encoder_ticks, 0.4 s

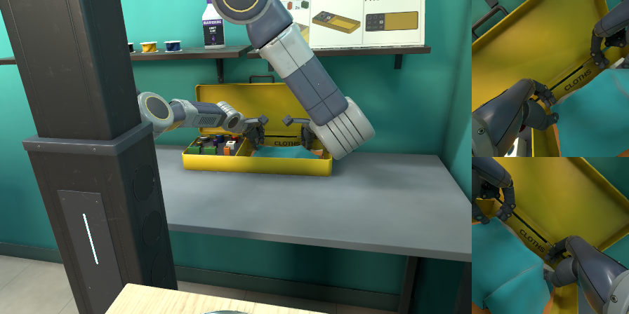R joints -99 -35 85 76 62 -22 -29, 546 -291 49, 31 10 -95, 92 24 32, 18, tips 15 30 124, 23 63 126, 7 64 125, -10 40 66, -22 39 59. L joints 98 -39 -102 59 -67 -17 37, 540 -123 49, 34 -13 -93, -93 11 -35, 18, tips 15 -30 124, 24 -64 125, 6 -63 125, -10 -40 66, -21 -39 60. Torso joints 610. Base. Camera -551 -370 480, 88 27 -39, 26 -96 -6
925,1647,3020,2911,2754,1793,1716,18,15,30,124,23,63,126,7,64,125,-10,40,66,-22,39,59,3168,1604,888,2715,1285,1855,2467,18,15,-30,124,24,-64,125,6,-63,125,-10,-40,66,-21,-39,60,610,0,0,2048

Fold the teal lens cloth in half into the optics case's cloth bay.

984,1648,2999,2964,2750,1776,1723,18,15,30,124,23,63,126,7,64,125,-10,40,66,-21,39,58,3121,1600,903,2769,1285,1819,2467,19,15,-30,124,24,-64,125,6,-63,125,-10,-40,66,-22,-39,60,610,0,0,2048
